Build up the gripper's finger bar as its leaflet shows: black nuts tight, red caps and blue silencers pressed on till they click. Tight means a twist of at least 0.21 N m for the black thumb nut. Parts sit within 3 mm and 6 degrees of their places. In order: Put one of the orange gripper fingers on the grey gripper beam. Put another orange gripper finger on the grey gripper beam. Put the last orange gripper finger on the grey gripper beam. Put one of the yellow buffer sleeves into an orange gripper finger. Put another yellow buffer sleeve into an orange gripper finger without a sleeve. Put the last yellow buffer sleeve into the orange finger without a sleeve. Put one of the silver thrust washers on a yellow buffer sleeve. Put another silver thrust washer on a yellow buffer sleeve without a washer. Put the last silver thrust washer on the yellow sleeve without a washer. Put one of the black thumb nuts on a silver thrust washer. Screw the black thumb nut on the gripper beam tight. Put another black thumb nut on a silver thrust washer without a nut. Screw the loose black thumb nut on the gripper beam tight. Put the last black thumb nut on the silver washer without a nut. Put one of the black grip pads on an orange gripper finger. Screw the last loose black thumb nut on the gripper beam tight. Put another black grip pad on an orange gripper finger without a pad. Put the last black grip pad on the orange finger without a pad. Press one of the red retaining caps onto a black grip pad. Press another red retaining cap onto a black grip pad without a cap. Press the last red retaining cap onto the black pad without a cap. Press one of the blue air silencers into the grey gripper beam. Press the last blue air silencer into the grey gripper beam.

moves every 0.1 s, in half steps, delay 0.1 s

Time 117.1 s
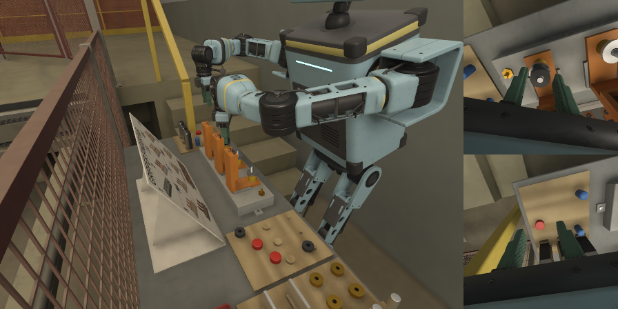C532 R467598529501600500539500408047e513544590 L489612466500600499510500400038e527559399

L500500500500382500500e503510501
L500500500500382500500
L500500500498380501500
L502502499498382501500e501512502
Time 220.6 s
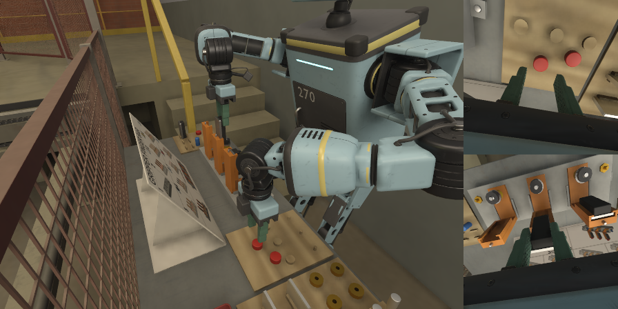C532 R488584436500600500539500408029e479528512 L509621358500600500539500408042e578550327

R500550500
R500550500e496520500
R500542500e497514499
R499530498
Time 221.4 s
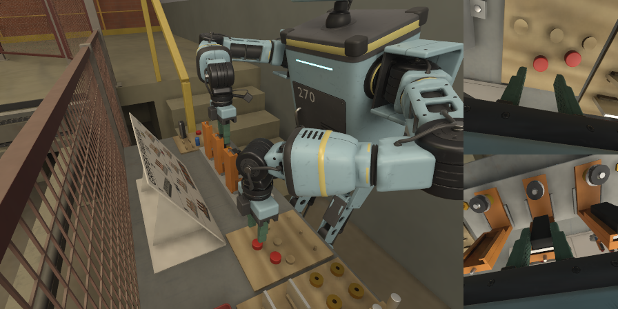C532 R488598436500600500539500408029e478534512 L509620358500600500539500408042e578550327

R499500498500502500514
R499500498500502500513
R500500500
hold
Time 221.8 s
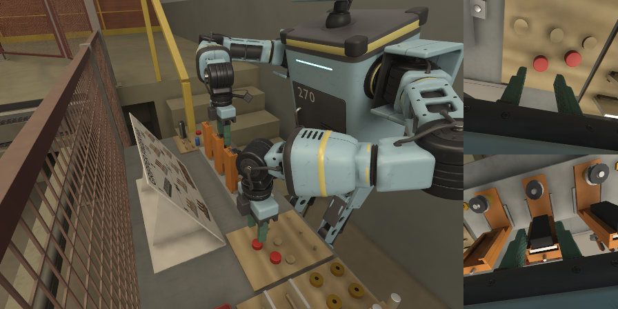C532 R488598436500600500538500407042e478534511 L509621358500600500539500408042e578550327

hold
hold
R500476500
R499454503
R496444512
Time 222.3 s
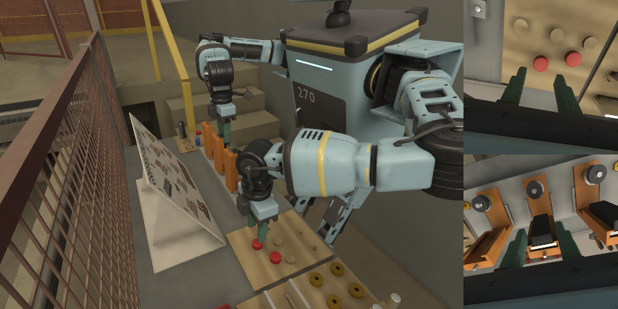C532 R488592436500600500538500407042e478531512 L509620358500600500539500408042e578550327

R496452527500498500500
R488476554
R484504577e500500577
R478520594e503508597
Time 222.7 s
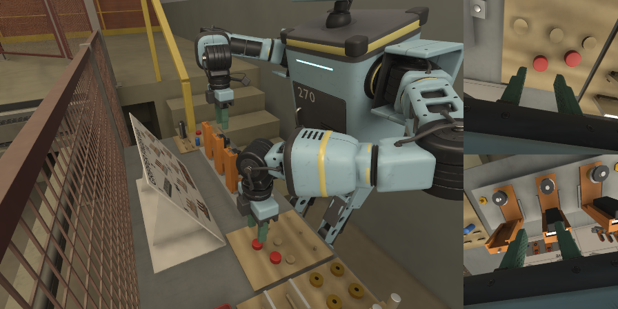C532 R486587447500600500539500408042e478529523 L509621357500600500539500408042e578550327

R477524601e510514603
R473526603e516520603
R468526602e523522598
R461528600502498499500e528524596
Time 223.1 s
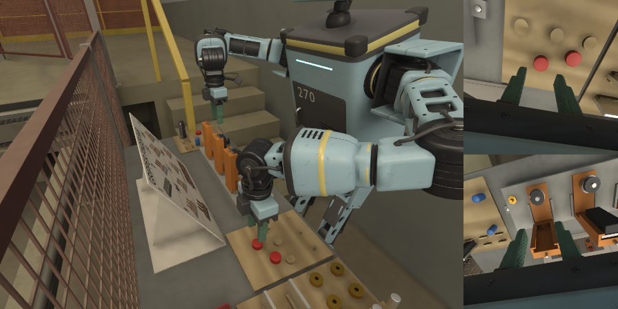C532 R480593469500600500539500408042e482533546 L509621358500600500539500408042e578550327

R456526596e533522592
R449528595e536520583
R445528590e536522572
R437524586501498502500e536518559
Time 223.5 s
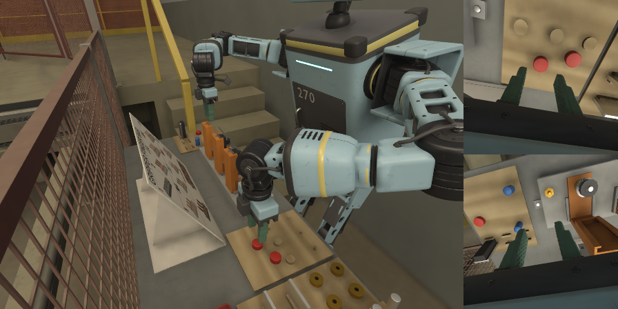C532 R469599490500600500540500408042e489538564 L509620358500600500539500408042e578550327

R432526584e531514548
R428526579500500500500e524512534
R424526576500500500500e518514525
R424524574e513510517
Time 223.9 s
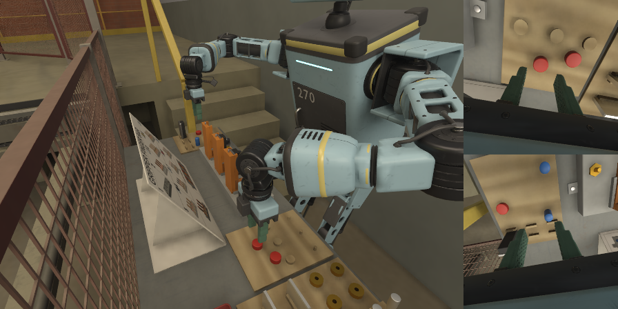C532 R454604508500600500540500409042e495541572 L509620358500600500539500408042e578550327

R427524571
R442520555
R459512537
R479506519
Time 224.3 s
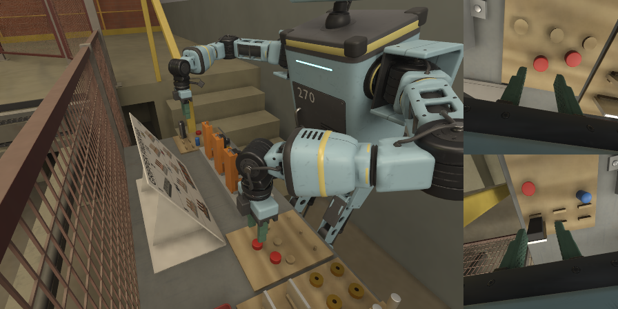C532 R441608520500600500541500409042e496543573 L509620358500600500539500408042e578550327

R494502507
hold
R500500500500498500500
hold
hold
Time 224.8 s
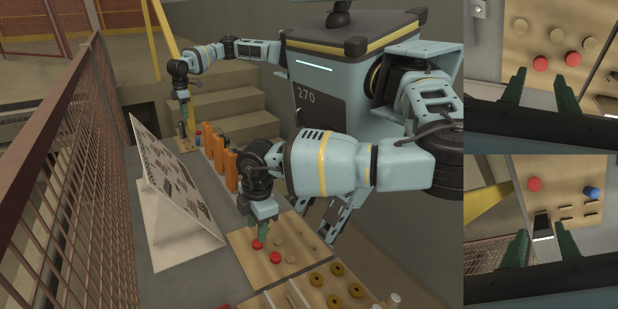C532 R440609521500600500541500409042e496543574 L509620358500600500539500408042e578550327

R492522497500504500500
R483546494
R486554497500502500500
R493544498
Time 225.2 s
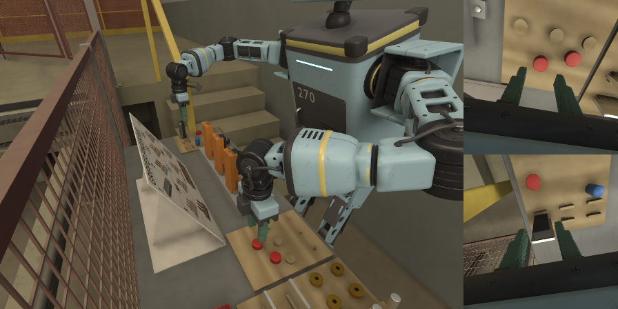C532 R438615521500600500540500408042e494546571 L509621358500600500539500408042e578550327

R500524500
hold
R500500500
R500500500500502500460
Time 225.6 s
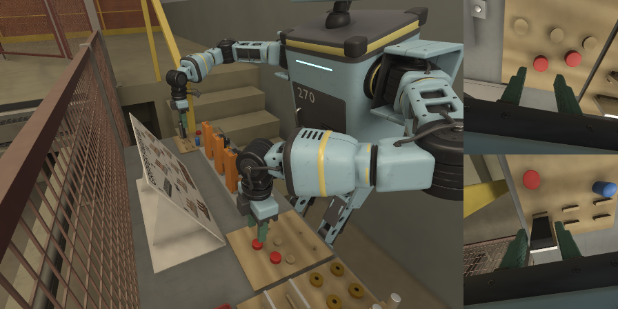C532 R438620521500600500540500408042e493547571 L509620358500600500539500408042e578550327

R500500500500502500460
R500500500500500500462
hold
hold
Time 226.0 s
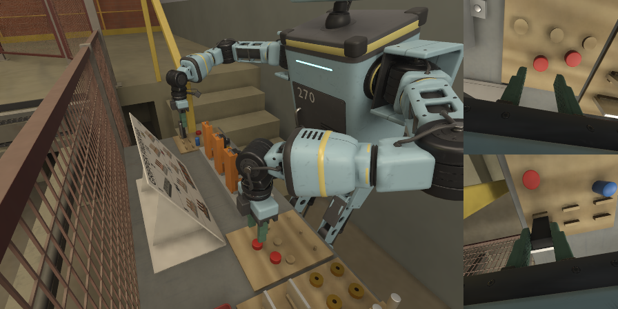C532 R438620521500600500539500408029e493547571 L509620358500600500539500408042e578550327

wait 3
R500486500 L500516500
R502468499e503484503 L500534500
R505438492e504474505 L503544501
R514414480e504470505 L502544499
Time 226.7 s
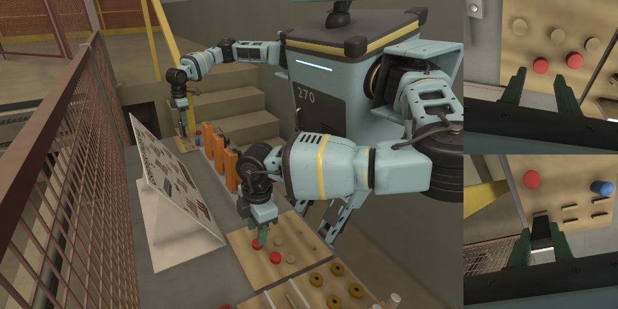C532 R438615520500600500539500408029e494544571 L509625358500600500539500408042e578552328

R530414461 L504540499
R540422442 L500526500500500500500
R547436428 L500514500
R553444422 L500506500500500500460
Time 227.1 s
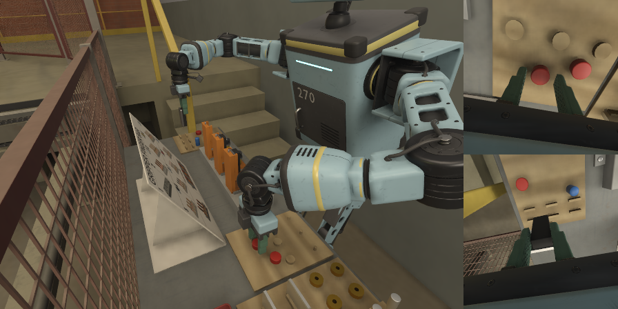C532 R445597510499600500539500408029e493539569 L509632358500600500539500408042e577556328

R555448421e481472467 L500500500500500500460
R555450419 L500500500500500500462
R553450420
R553450420
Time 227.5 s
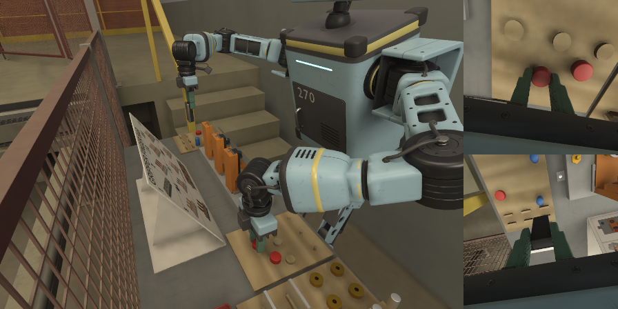C532 R456586493500600500539500408029e488533561 L509633358500600500539500408026e577556328

R555448421
R555448421e482462441
R553448422e484458436
R552454422500500500500e485464433
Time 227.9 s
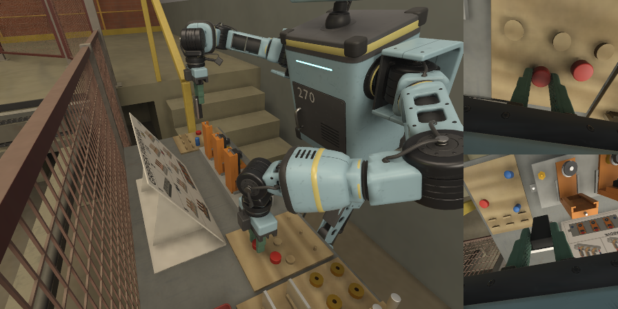C532 R468575475500600500539500408029e484525549 L509632358500600500539500408026e577555328

R544474436e488476440
R533490451
R517514472
R508528488
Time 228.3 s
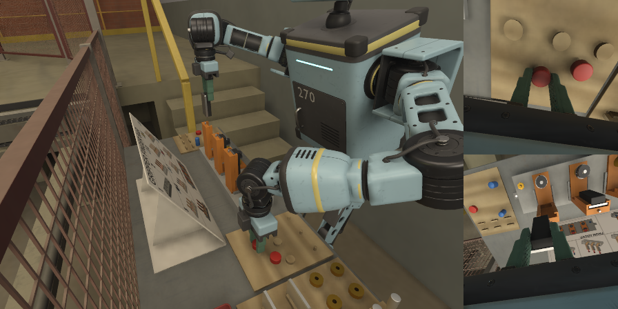C532 R477570462500600500539500408029e482522539 L509633357500600500539500408026e577555328

R503520497
hold
hold
R500500500
R500506500
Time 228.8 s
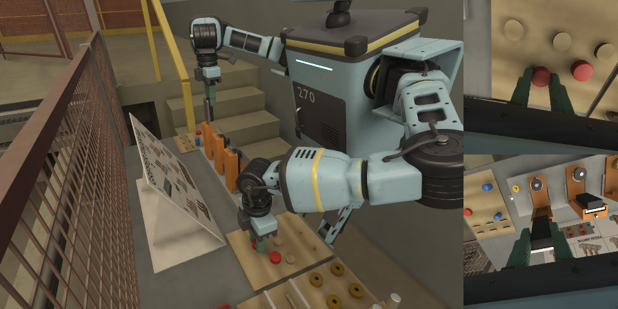C532 R477573462500600500539500408029e482523538 L509633358500600500539500408026e577555328

R500510500
R500510500
R499510498
R500510500
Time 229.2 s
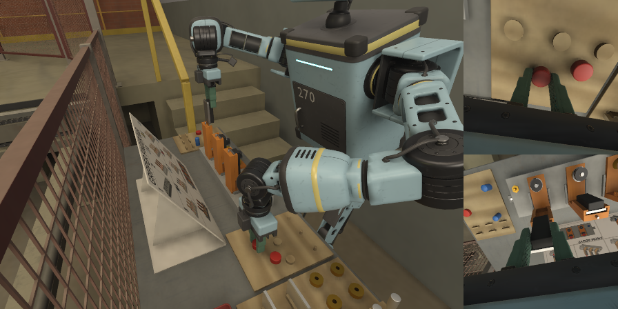C532 R477576461500600500539500408029e481525538 L509633358500600500539500408026e577555328

R500510500
R500512500
hold
R500504500
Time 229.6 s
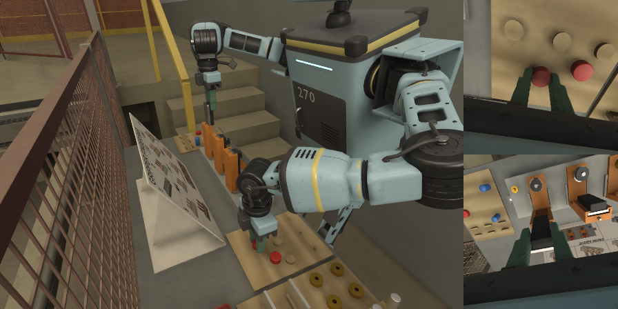C532 R477578461500600500539500408029e481526538 L509633358500600500539500408026e577555328

hold
hold
hold
R500518500
R500538500
